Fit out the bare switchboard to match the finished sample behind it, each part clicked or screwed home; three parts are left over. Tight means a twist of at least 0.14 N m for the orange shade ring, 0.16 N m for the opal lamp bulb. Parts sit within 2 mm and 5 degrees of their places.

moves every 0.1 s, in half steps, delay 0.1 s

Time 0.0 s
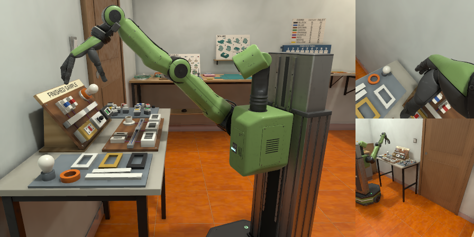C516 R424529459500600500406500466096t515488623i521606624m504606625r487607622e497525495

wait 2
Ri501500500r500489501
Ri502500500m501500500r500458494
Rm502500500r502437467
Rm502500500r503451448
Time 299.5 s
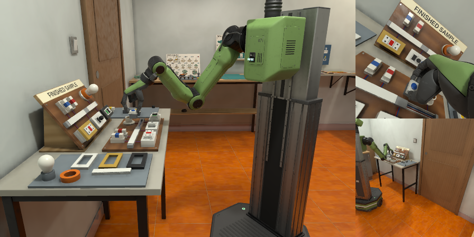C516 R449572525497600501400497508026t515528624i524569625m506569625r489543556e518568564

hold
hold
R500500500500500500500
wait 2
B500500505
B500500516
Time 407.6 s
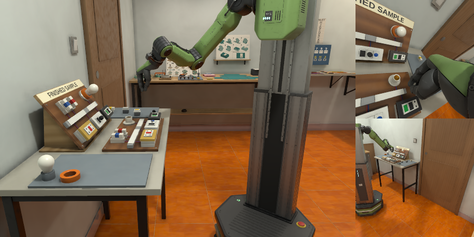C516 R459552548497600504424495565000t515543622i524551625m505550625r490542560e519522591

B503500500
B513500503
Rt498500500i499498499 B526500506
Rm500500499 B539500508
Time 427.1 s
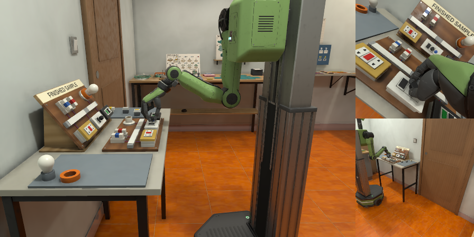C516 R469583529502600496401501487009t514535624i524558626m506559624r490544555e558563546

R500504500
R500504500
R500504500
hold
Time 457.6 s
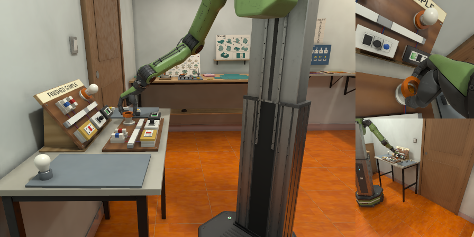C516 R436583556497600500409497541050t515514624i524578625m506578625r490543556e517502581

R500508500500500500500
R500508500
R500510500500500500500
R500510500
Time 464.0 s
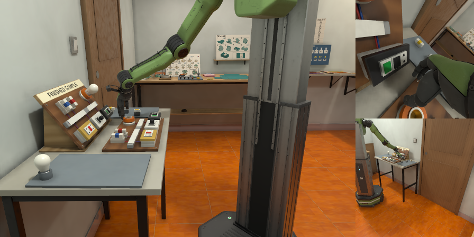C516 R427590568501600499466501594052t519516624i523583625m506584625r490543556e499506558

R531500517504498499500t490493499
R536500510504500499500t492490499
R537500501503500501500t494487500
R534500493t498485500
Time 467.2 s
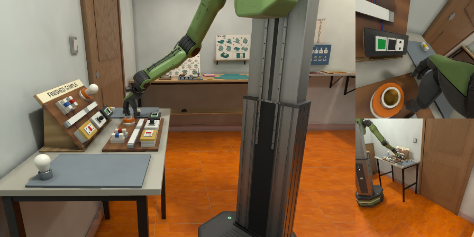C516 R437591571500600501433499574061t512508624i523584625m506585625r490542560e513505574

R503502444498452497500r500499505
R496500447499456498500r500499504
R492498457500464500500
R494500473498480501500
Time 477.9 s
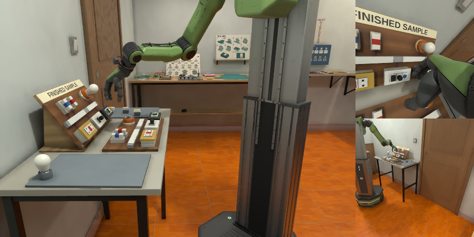C516 R428558526494599489422502563061t515509624i524585626m506585625r490540566e508508564

hold
hold
hold
hold
B501500501
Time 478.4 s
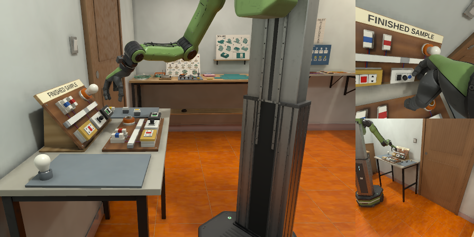C516 R429558524494599489417501556061t515509624i524585626m506585625r490540566e509508565

B507500510
B519500526
R495502493 B531501538
R492504488 B540501544
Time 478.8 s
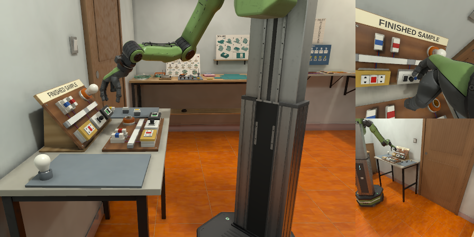C516 R426557514494599488414501552061t515509624i524585626m506585625r490540566e503508558

B545501551
R501500497 B545501552
B539500548
B529500536
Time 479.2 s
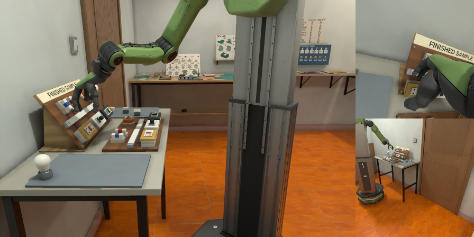C516 R414558471497599488407502537061t515509624i524585626m506585625r490540566e483508530

B517499522
hold
R502498511
hold
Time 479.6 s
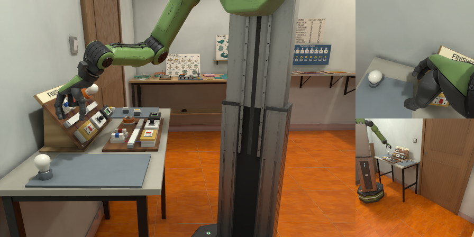C516 R411558453498599488405502530061t515509624i524585626m506585625r490540566e476508516

hold
hold
hold
hold
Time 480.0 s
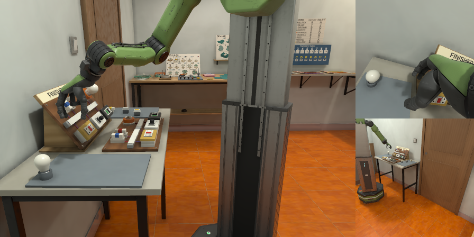C516 R412558454497599487405501530061t515509624i524585626m506585625r490540566e477508517

R502498503
hold
hold
R488504472502488499500t500501500i500501500 B500500500
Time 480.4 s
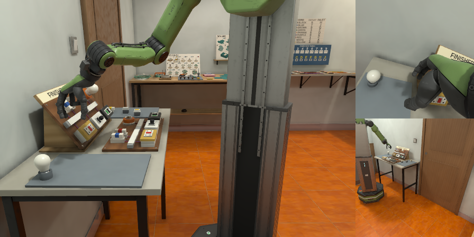C516 R412558454497599487405501530061t515509624i524585626m506585625r490540566e476508517

R473510443502474499500t500509500i499497500m500496500r500500499
R463516421504464499500t500503500i500498500m500497500r500501500
R456518407507456500500t500509499i500496499m500495499r500500499
R452518405509452503500t500498500i500499500m501500500r500500501
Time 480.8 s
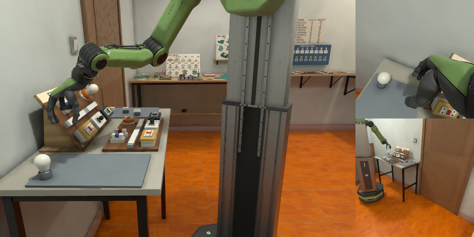C516 R407560444500599489401502513053t515514624i524583626m506582625r490540566e475510507

R452518409511454505500m500501500
R460516428511462505500
R471510450509472503500t500498500
R484504477506484501500
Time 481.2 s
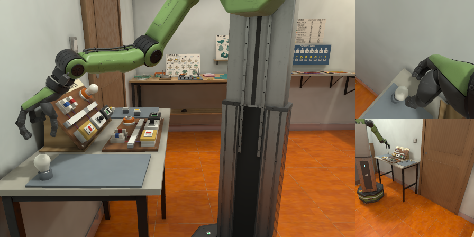C516 R398564425501600497402500481054t515513624i524582626m506582625r490540566e471507486

R495500493
hold
hold
hold
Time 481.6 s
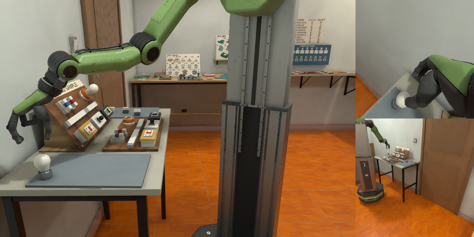C516 R396565422500600500403500474055t515512624i524582626m506582625r490540566e470506481

R500532510500498500500
R504564519498496501500
R506578520498494501500
R503574515500492500500
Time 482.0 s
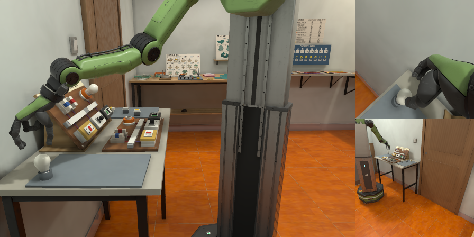C516 R396571424500600500404500473055t515512624i524582626m506582625r490540566e471506481

R502556506500492500500
R501536502
R498516501500498500500
hold
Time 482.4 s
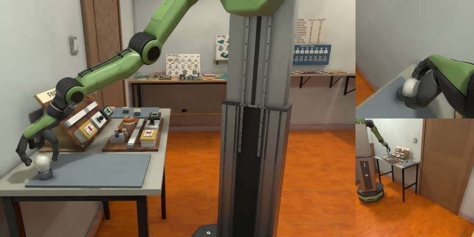C516 R396584425500600500405500468055t515512624i524582626m506582625r490540566e471505477

R501498502
hold
hold
Rt500504500i500496500m500496500
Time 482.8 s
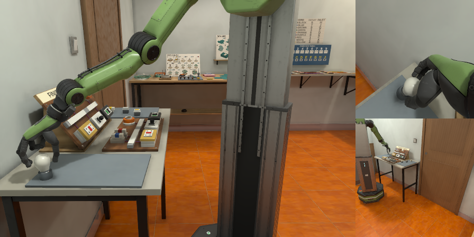C516 R396585426500600500405500467055t515512624i524582626m506582625r490540566e471505477

Rt500505500m500495500
Rt500505500i500495500m500495500
Rt500504500i500495500m500495500
Rt500504500i500494500m500495500
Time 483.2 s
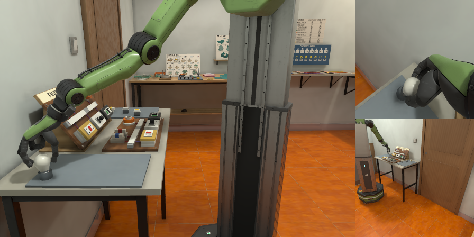C516 R396585426500600500405500467046t515516624i524578626m506577625r490540566e471505477

Rt500504500i500494500m500495500
Rt500499500i500498500m500495500
Rt500501500i500497499m501500500
Rt500508499i500494499m500498499r500500499
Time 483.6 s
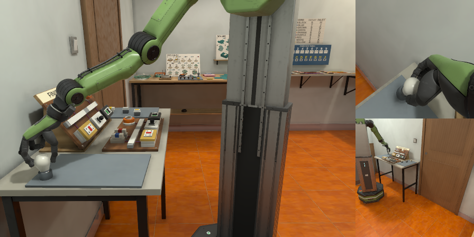C516 R396585426500600500405500468040t515518625i524574626m506572625r490540566e471505477

Rt501517497i499492498m500495498r500500497
R500494500t502521496i499490498m500492498
R499468496499500503500t502519496m500492498r500500497
R501440497501500504500t502519496i498488498m500491498r500500497
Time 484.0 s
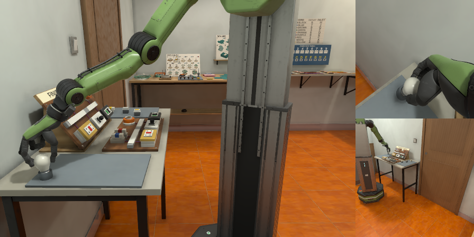C516 R396584426500600500405500468037t515520624i524573626m506571625r490540564e471505477

R513424508502502506500r500500497
R529424521501504504500r500500497
R557452544498504504500
R579482562495504503500i499488497r500501497
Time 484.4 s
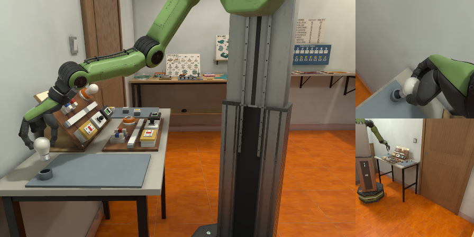C516 R399569428496600501405496469037t515520624i524573626m506571625r490540560e473509489

R576498562496504501500
R558502545
R532504522499502498500r500501498
hold
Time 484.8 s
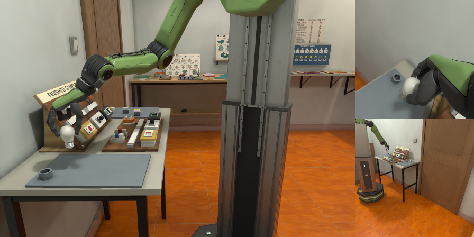C516 R413566440495600498404494471037t515520624i524572626m506571625r490541557e481512510

hold
hold
hold
hold
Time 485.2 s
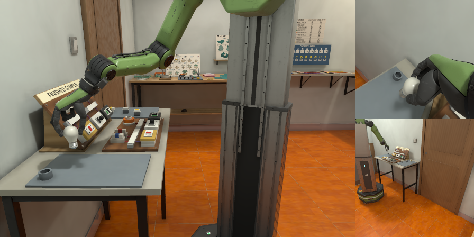C516 R414567440495600497404495472037t515520624i524572626m506571625r490542556e482512511

B498500496
B490500484
R501500502 B480501467
R504498509t503519496m499492497r499501500 B471501451
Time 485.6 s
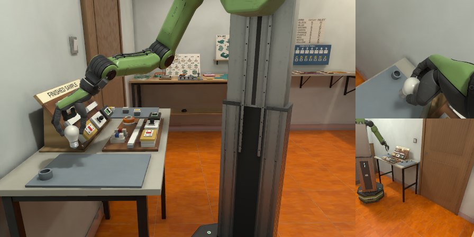C516 R414567444496600498404495473037t515520624i524572626m507571625r490542556e483512513

B465502441
R505496507 B461502435
B460502434
B463502439
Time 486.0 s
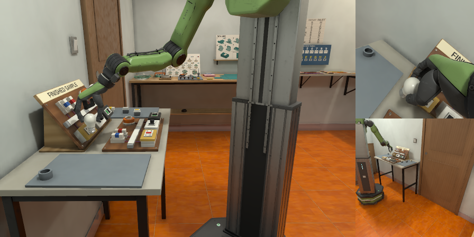C516 R418567483495600498401495490036t516520624i524572626m506570625r489543556e497512539

B468502447
B476501460
B486501478
R495502493
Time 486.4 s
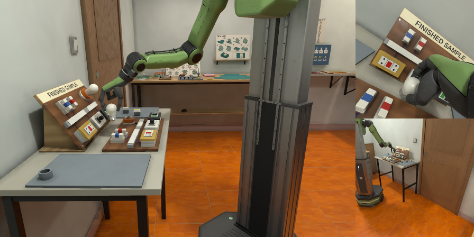C516 R428567518494600499400495506036t516520624i524572626m506570625r489543556e515512561

R493502490
hold
hold
R503498505
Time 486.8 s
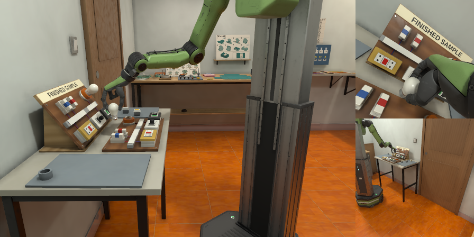C516 R428567519495600499400495507036t516520624i524572626m506570625r489543556e516513562

hold
hold
hold
R504500531501504504500
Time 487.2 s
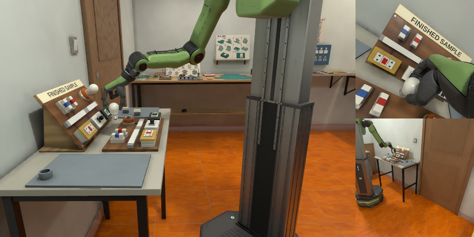C516 R429567520495600499400495507036t516520624i524572626m506570625r489543556e516512562

R513500569502506506500
R521500597503508508500
R525500611503508508500
R527500615506506505500
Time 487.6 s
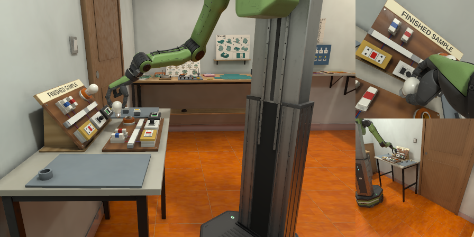C516 R431567533491600501401491511036t516520624i524572626m506570625r489543556e519508573

R529506606507504503500
R522524575504502499500
R512538543502500496500
R505528518502500496500
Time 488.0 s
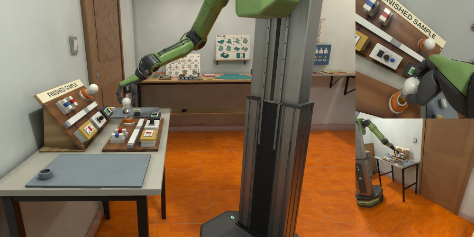C516 R436569555489599504402488514036t516520624i524572626m506570625r489543556e522497590

hold
Rt501519496m501493498
hold
hold
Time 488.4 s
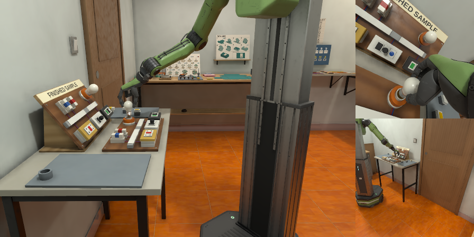C516 R437573557490599505402490514036t516520624i524572626m506570625r489543556e522497590

R499502498
R498504497
R497506499
R498508501
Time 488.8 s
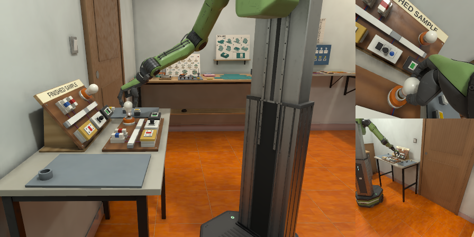C516 R437574557490599505402490514036t515520624i524572626m507570625r489543556e522498589

R500510500
R500510500
R500510500500500500500
R500510500
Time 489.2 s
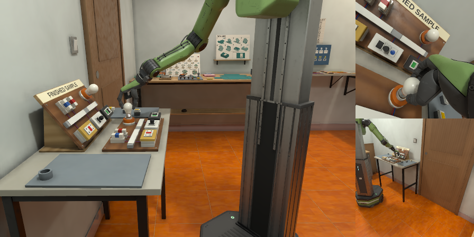C516 R436576557491599505401490514036t515520624i524572626m507570625r489543556e523499588

R500506500500500500500
R502502499
hold
hold
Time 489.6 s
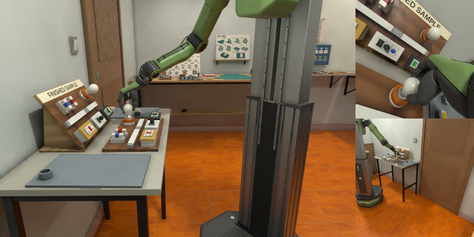C516 R436577557491599505401491514036t515520624i524572626m507570625r489543556e523500587

hold
hold
Rt503519495
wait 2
R503502498
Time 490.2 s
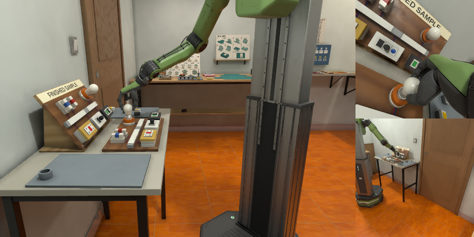C516 R436577557491599505401491514036t515520624i524572626m507570625r489543556e523500587

R503506498
R502508499
R502508499499508498500
R501504497494544492500
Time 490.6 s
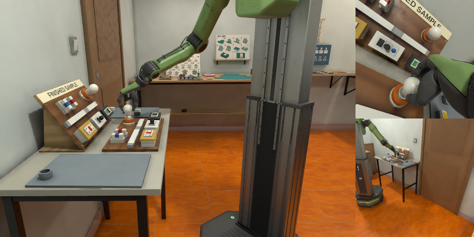C516 R436578557491600505401491514037t516519624i524572625m507570625r489543556e523501586

R500504500491582484500t502517497i498491498m500495498
R499504498490600485500t502519496i498490498m499494498
R501502497491604487500t502521495i498490498
R501500497493604490500t503521496
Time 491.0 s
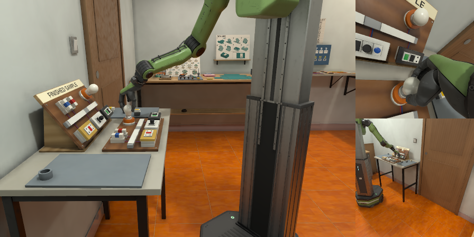C516 R437579557501600501420500560036t515519624i524571625m506569624r489543556e518506576

R501500497498604494500t504521496
R499498496502606496500
R498498497507602495500
R498498497509586496500
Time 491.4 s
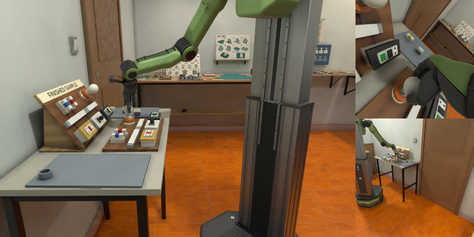C516 R437579557504600496487505599035t515520624i523571625m506569624r489543556e506509559

R498498497509572496500
R496498498509564499500
R497498499507544500500
Rt505517496i499488498m500492498
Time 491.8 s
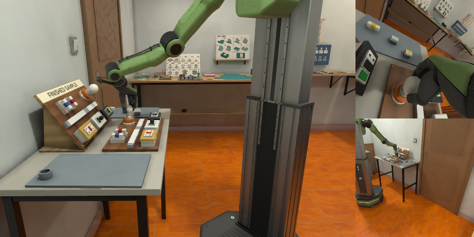C516 R437579556505600500543498590035t514522624i523572626m506570625r489543556e490501543

R499498503500504500500
hold
hold
R498498504501498502500t503516497i498489498m500493498
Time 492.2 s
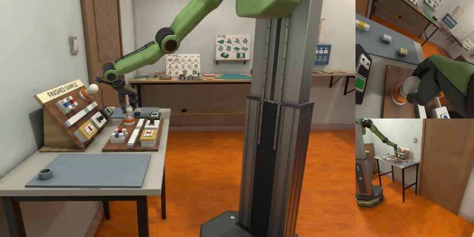C516 R437579556506600501550497586035t515521624i524572626m506570625r489543556e487499540

R495498506501496502500t501507499i499495499m500497499
R493494515502488506500t500499500i501500500m500501500
R489492522501478509500t500498500i501502500m500502500
R487494533499464506500t502499500i500504500m500503500
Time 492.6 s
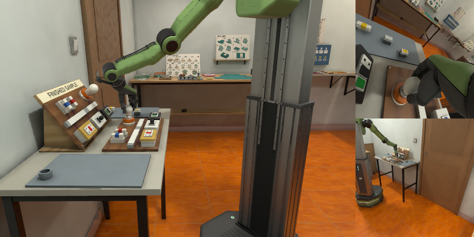C516 R437579557504600501547497588037t513519624i523572626m505571625r489543556e490501542

R488498540497452502500t503500500i500505500m500504500
R487500538497444502500t502502500i500507500m500507500r500499503
R487500531498440501500i500504500m501505500r501498506
R489500527499438498500t497510499i500502499m501503500r501497507
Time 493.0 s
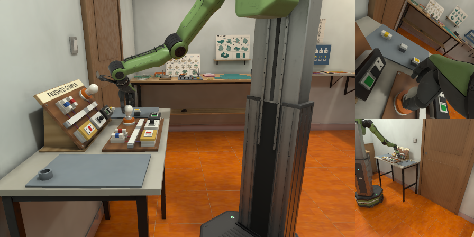C516 R433578562500600500516500599057t518505625i524578626m505576625r489543557e498505554

R494502523502440499500t494513499r500499505
R504502519503450501500t490514499r500500504
R513504515503462501500t489511499
R523504513503478498500t487506500r500500502
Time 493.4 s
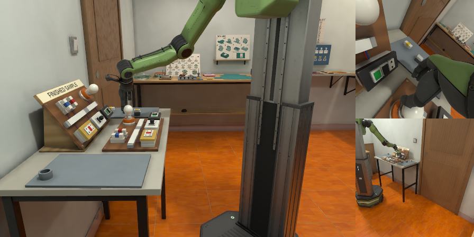C516 R430578566500600499475501597050t527514624i524580625m506579625r490540564e505506564

R531504506503490498500t485499500
R533508502t482494500
R531508496t481488500
R530508491t484481501
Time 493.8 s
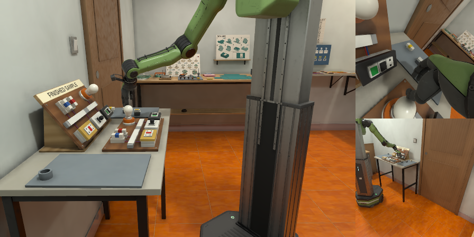C516 R433577568500600501467499594033t518531622i524580625m506579625r490540566e508506568

R523506487500496500500t493477502
R509498489500498500500t499483501
R504498488497500499500t503489501
R501500487t508497501
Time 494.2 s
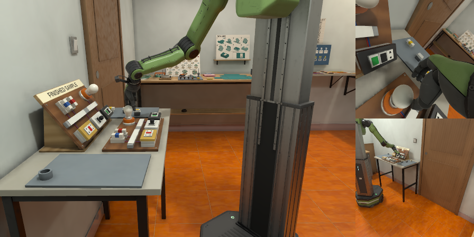C516 R438579565501600500466500594054t502510623i524580625m506579625r490540566e512507569

R497500485497500499500t511504501
R491500484497500499500t510508501
R485500486497500499500t509509500
R480502489t510510500
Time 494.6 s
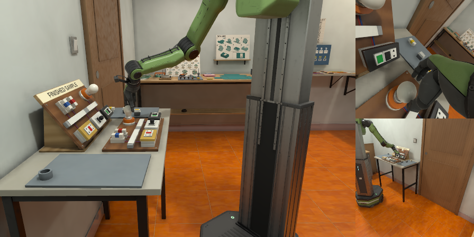C516 R437579562501600498466502594057t508507624i524580625m506579625r490540566e511508567

R477502494497500499500t510511500
R477502501t510513500
R478500510t507514500
R481500515t503515499
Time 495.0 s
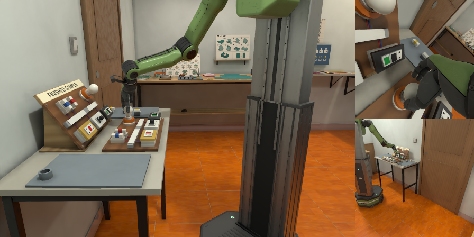C516 R434579559502600496465504594057t517507624i524580625m506579625r490540566e508508564

R486500519t499515499
R491502523503500501500t496513499
R497502524t494511499
R503502525504500499500t492507499
